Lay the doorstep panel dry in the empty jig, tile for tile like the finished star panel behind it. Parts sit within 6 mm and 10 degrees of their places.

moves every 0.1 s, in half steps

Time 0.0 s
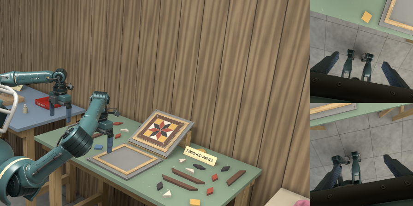C518 R457668598500600500580500440110e448627526 L399665665500600501580500441110e325624657

hold
R500496500 L500496500
R500488500e500488500 L500486500e500488500
R500474500e500472500 L500474500e500472500
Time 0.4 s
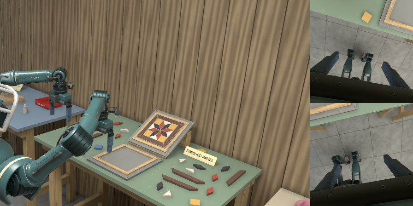C518 R457666598500600500580500440110e448627526 L399663665500600501580500441110e325623657

R500462500e500462500 L500462500e500460500
R500454500e499458502 L500454500e501458498
R500450500e499456502 L500450500e501458498
R500452500e499456502 L500452500e501458498
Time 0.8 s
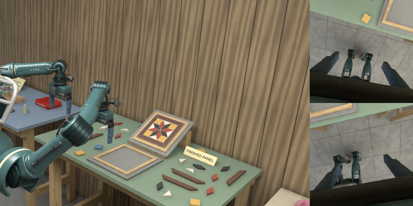C518 R457656598500600500580500440110e448618526 L399652665500600501580500441110e326614656

R500456500e500458500 L500456500e500458500
R500460500e500458500 L500460500e500458500
R500460500e500458500 L500460500e500458500
R500460500e500458500 L500460500e500458500
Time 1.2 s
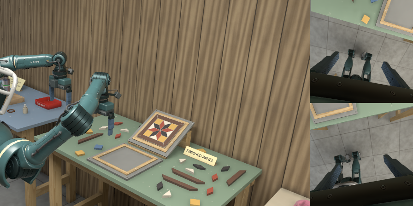C518 R457646598500600500580500440110e448608526 L399643665500600501580500441110e326605656

R500458500e500458500 L500458500e500458500
R500460500e500460500 L500460500e499460502
R500458500e500460500 L500460500e500460500
R500460500e500460500 L500460500e500460500
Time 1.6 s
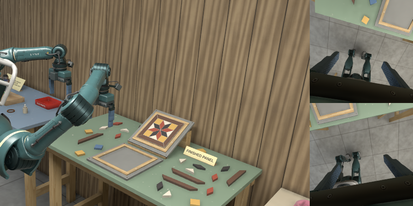C518 R457637598500600500580500440110e448599526 L399634665500600501580500441110e326596656

R500462500e500460500 L500460500e500460500
R500462500e500460500 L500462500e500460500
R500464500e501462498 L500466500e499460502
R500472500e504464498 L500472500e498460503
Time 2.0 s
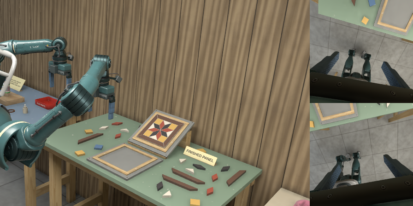C518 R457629598500600500580500440110e448591526 L399626665500600501580500441110e326587656

R500486500e504478498 L500484500e498476503
hold
hold
hold
hold
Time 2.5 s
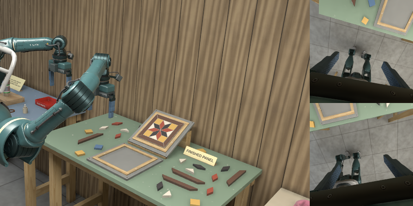C518 R457629598500600500580500440110e448588526 L399625665500600501580500441110e325584657

hold
B505500497
B515500491
B526500484
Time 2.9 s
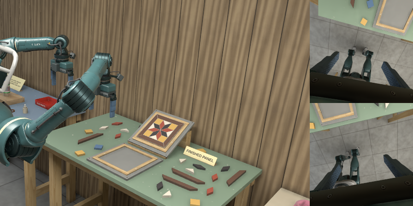C518 R459628599500600501579500438110e449588526 L403625667500600501579500439110e328584659

B536499479
B544499474
B551498469
B558498464
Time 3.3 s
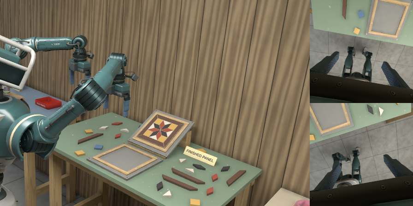C518 R474628604500600500573500432110e457588532 L424625677500600501574500433110e346584674

B563498462
B566498460
B568497459
B567497459
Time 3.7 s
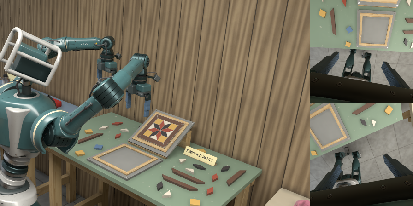C518 R497628610500600500564500423110e471588540 L456625689500600501565500424110e378584694

B565497460
B562498462
B557498465
B550498469
